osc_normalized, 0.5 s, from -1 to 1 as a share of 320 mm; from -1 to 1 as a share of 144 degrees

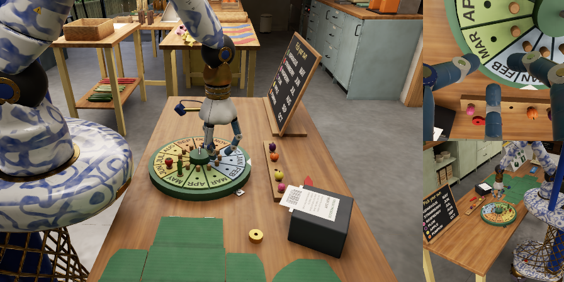R 380 239 113, 0 0 -100, 19 98 0, 33, tips 0 -24 147, 21 12 146, -21 12 147. Base. Camera 565 -410 527, -26 83 -50, 96 29 0

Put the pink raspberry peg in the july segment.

[0.421, 0.002, -0.047, -0.001, 0.001, 0.110, 0.54, 0.000, 0.000, 0.000, 0.000, 0.000, 0.000, 0.000, 0.000, 0.000, 0.000, 0.000, 0.000]
